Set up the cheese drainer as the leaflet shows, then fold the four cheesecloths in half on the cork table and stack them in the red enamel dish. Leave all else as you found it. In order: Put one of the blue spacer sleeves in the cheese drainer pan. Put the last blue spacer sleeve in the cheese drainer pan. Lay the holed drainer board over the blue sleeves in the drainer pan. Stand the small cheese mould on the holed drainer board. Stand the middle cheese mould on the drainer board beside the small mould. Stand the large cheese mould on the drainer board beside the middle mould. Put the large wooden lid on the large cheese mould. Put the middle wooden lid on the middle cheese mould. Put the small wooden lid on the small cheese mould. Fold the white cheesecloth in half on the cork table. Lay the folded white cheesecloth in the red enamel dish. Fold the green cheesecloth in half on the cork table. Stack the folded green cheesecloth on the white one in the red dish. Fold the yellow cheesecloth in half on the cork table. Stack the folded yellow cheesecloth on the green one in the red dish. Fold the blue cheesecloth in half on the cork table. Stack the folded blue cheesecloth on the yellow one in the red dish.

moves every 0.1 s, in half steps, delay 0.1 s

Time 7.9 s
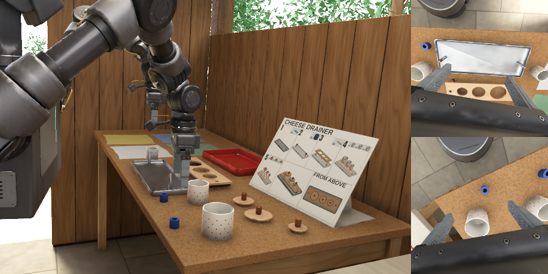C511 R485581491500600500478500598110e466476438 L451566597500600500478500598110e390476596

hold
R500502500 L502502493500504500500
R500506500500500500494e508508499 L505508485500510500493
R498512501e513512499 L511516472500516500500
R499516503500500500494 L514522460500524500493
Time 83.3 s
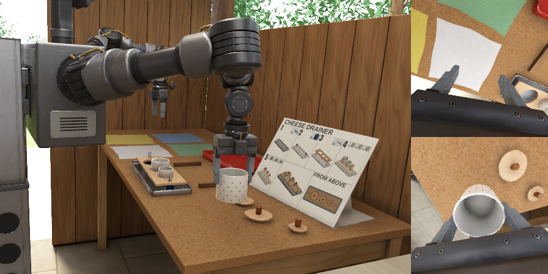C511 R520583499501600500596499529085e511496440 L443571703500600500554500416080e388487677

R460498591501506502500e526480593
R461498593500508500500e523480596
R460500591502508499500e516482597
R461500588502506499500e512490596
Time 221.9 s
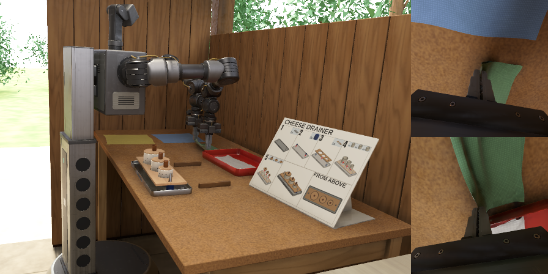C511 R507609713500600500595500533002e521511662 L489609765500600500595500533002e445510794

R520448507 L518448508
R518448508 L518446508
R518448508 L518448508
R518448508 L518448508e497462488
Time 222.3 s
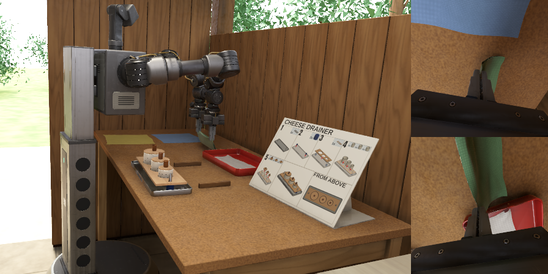C511 R510598715500600500595500533002e520504660 L493598766500600500595500533002e444503793

R521448509500498500500e490458497 L518448508500498500500
R526452516501494497500 L517450511501494497500
R532456522503490497500 L515454516503490497500
R534470527504486494500 L512466519504486494500
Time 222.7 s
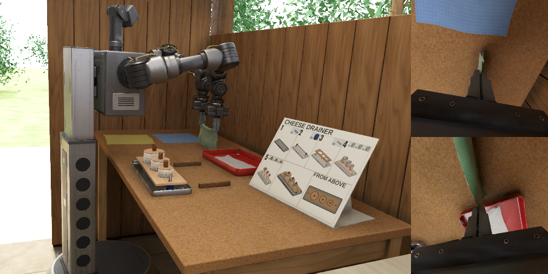C511 R515588717501600501594499535002e518496660 L496588768501600500594499535002e444496791

R538482530506484493500 L507478519506484493500
R537492533506482493500 L505486517508482493500
R535494534505482491500 L504488516506482493500
R535494534507482491500 L504490516506482493500
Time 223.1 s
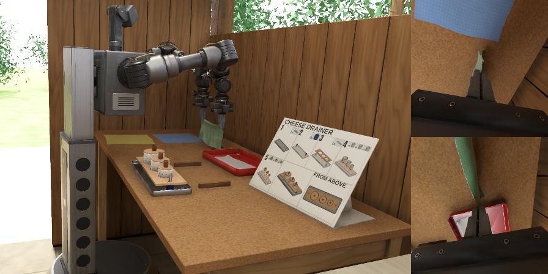C511 R523584723504600505589494546002e517493662 L498583772505600505589493546002e442493792

R535492534507482491500 L502492516506482493500
R535492534506480493500 L501492514507482491500
R534492536506480493500 L503490514505480491500
R534492536508482493500 L505490513506480493500
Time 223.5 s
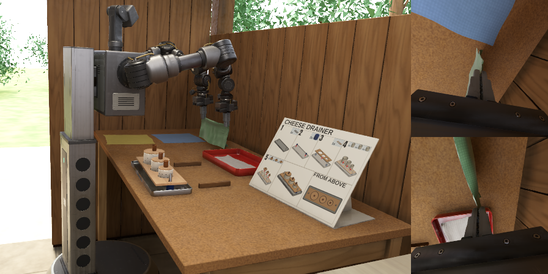C511 R530583730509599510581487557002e515493666 L499581775510599510582486556002e441492794

R534492536507482491500 L505492513506482493500
R534492536507482491500 L505492513508482493500
R532490537505482491500 L505492513506482493500
R530490538506482493500 L505492513506482493500e500490494
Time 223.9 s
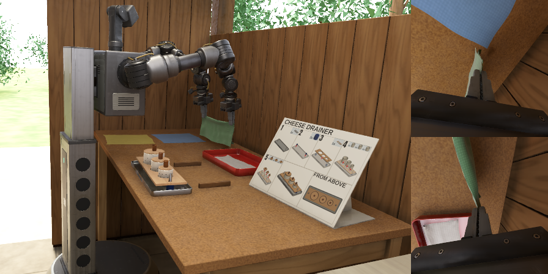C511 R537581738513598516573480566002e514493670 L500579778513598516573480566002e440491794

R530490538508480493500 L505492513505480491500e500482489
R530490538507480491500 L506492510507480491500e502478484
R530488538507482491500 L506492510506482493500e503484486
R528488538506482493500 L506492510506482493500
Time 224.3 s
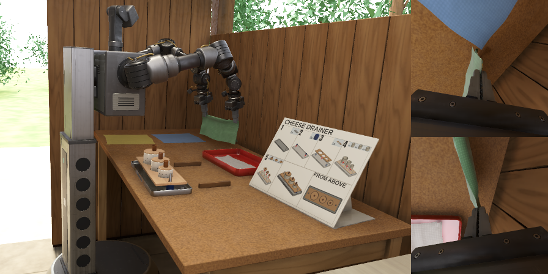C511 R542579745515597521563474573002e512494674 L501578780515597521563474573002e440488792

R528488538506482493500 L506492510506482493500
R525490535506484493500 L506494510506484493500
R521492531506486493500 L507496508504486494500
R515494522504490494500 L504498505505488496500
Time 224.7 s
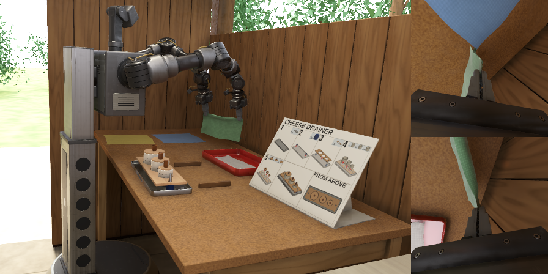C511 R548577753516595527551468580002e509496679 L502577783517595527551468580002e441487790

R510496515503492497500 L503498501503492497500
hold
hold
R500498500
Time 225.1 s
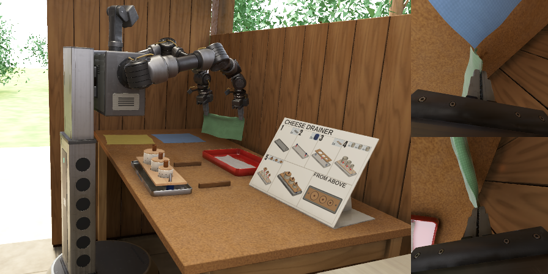C511 R550576756517594530547466581002e508497681 L503576783517594530547466581002e442488789

hold
hold
B500500498
B500500488
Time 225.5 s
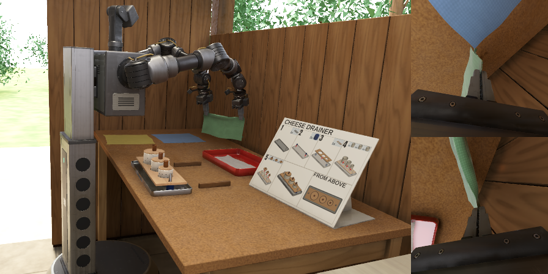C511 R550576756517594530547466581002e508497681 L503576783517594529547466581002e442488789

B500500474
R502500495 L503500497 B500500460
B500500448
R502500493 L502498495 B500500439
